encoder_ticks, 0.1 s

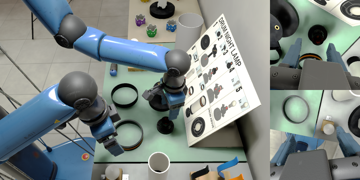R joints -29 -6 119 0 -103 0, 383 -50 1003, 15 9 -98, 49 -87 0, 94. L joints -12 20 70 0 -91 35, 541 118 905, -2 0 -100, 39 -92 -1, 58. Torso joints 832. Base. Camera 509 -318 1554, -12 61 -78, 99 13 -5
1722,1980,3406,2051,874,2043,94,1913,2272,2845,2050,1016,2446,58,832,0,0,2048

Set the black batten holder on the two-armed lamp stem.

1722,1980,3406,2051,873,2046,94,1903,2283,2781,2052,1074,2445,58,832,0,0,2048
